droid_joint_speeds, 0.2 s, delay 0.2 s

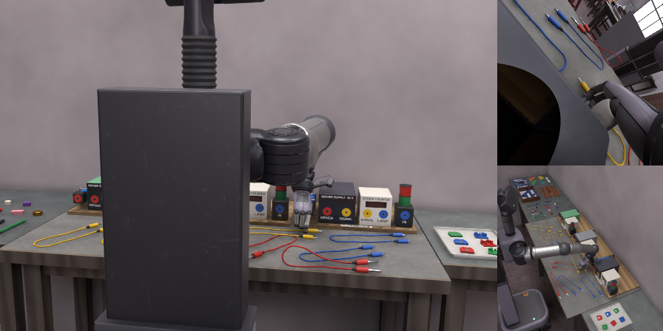R joints 98 16 33 46 145 93 9, 524 -196 4, 7 1 -100, -100 -3 -7, 11, tips 14 23 90, 15 56 92, 5 37 62, -9 34 56. Torso joints 708. Base. Camera -902 -234 469, 97 14 -19, 14 -99 1

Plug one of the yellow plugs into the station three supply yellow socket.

[0.00, 0.00, 0.00, 0.00, 0.00, 0.00, 0.00, 0.92, 0.000, 0.027, -0.004, 0.000, -0.026, 0.000, 0.000, 0.000, 0.000, 0.000, 0.000, 0.000, 0.000, 0.000, 0.000, 0.00]
